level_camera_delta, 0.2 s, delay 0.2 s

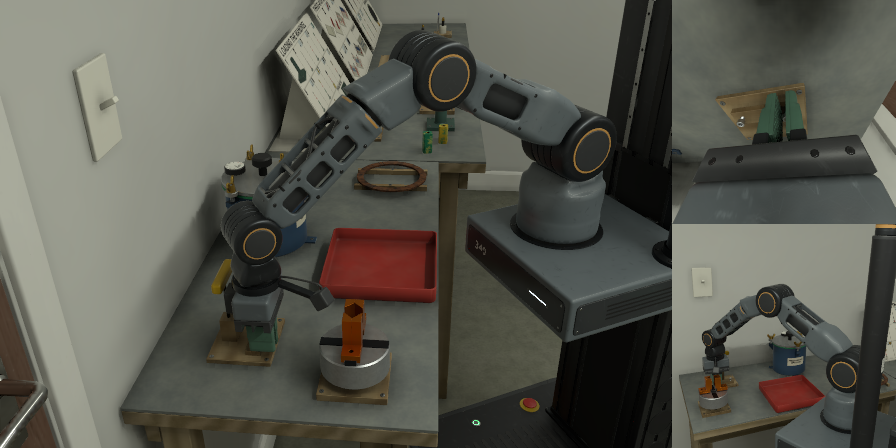R -134 648 815, 0 100 0, -13 0 -99, 9. Base. Camera 679, -2 48 87, 100 4 0

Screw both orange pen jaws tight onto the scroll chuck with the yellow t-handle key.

R507469498500500500492 B500500500
